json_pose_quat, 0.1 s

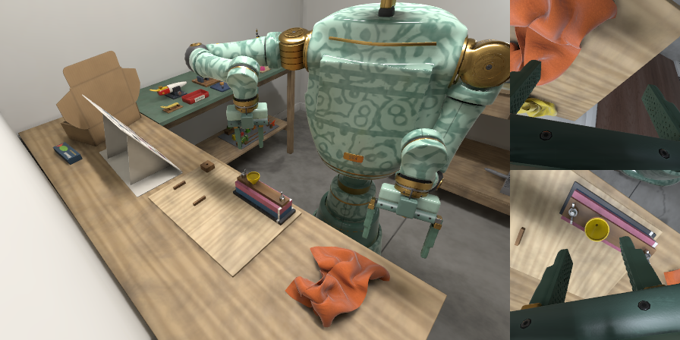R 296 -278 220, -1 0 -100, -48 88 1, 52. L 419 156 143, 42 0 -91, 0 100 0, 110. Base. Camera 891 101 677, -66 -41 -62, -48 87 -7
{"right": {"position": [0.296, -0.278, 0.220], "rotation": [0.004, 0.250, -0.968, -0.002], "gripper": 0.052}, "left": {"position": [0.419, 0.156, 0.143], "rotation": [0.214, 0.000, 0.977, 0.002], "gripper": 0.110}, "base": [0.000, 0.000, 0.000]}

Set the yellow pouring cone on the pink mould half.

{"done": true}
